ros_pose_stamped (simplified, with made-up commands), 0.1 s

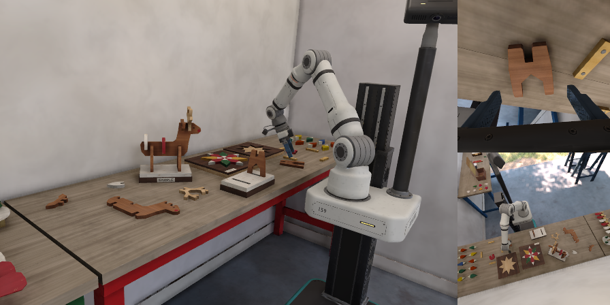R -244 -392 63, -17 41 -89, -92 -39 0, 97. Base. Camera 1272 358 490, -77 -58 -26, -61 79 5
pose: {position: {x: -0.2441, y: -0.3920, z: 0.0629}, orientation: {x: -0.810, y: 0.539, z: 0.191, w: 0.127}}
gripper: {position: 0.0973}
base: {forward: 0.0000, left: 0.0000, turn_left: 0.000}

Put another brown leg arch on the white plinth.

pose: {position: {x: -0.2436, y: -0.3877, z: 0.0537}, orientation: {x: -0.809, y: 0.539, z: 0.196, w: 0.127}}
base: {forward: -0.0001, left: 0.0000, turn_left: 0.001}
